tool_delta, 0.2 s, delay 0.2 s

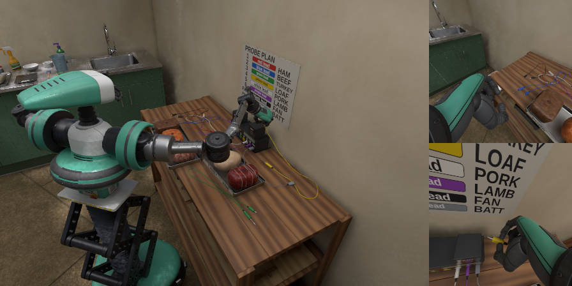R 254 694 1163, 2 94 33, 100 -2 -1, 1, tips 18 35 106, 20 57 107, 6 46 62, -10 44 55, -22 43 50. L -558 662 1407, 59 81 0, 6 -4 -100, 11, tips 17 -28 106, 17 -66 108, 6 -44 74, -10 -40 66, -21 -39 60. Base. Camera 905, 0 57 82, 100 0 0

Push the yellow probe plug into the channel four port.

R500501500500500500499t502509495i501490495m500500500r500500500l500500500 L500500500t499500500i500501500m499500500r500500500l500499500 B575574477
